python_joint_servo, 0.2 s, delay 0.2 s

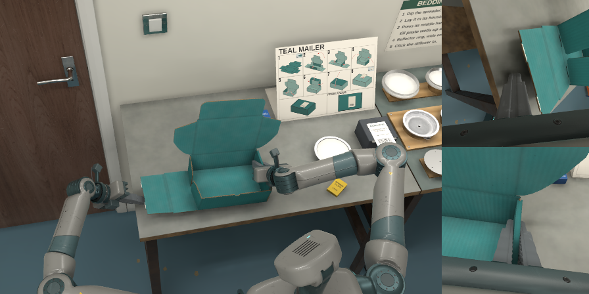R joints 95 30 -101 122 -142 79 -77, 683 -72 43, 77 9 -63, 2 -99 -12, 9. L joints 71 69 -69 90 124 -70 10, 620 363 24, 16 -70 -69, -13 -71 69, 0. Torso joints 523. Base. Camera -414 402 1623, 60 -18 -78, -23 -97 5
right.servo_j([1.661, 0.532, -1.767, 2.127, -2.487, 1.385, -1.343])
right.gripper.move(0.009)
left.servo_j([1.247, 1.197, -1.207, 1.570, 2.157, -1.218, 0.169])
left.gripper.move(0.000)
torso.move(0.523)
base.move(0.000, 0.000, 0.000)

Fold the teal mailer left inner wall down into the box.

right.servo_j([1.684, 0.478, -1.793, 2.104, -2.459, 1.447, -1.375])
right.gripper.move(0.005)
left.servo_j([1.364, 1.148, -1.197, 1.676, 2.142, -1.205, 0.368])
left.gripper.move(0.015)
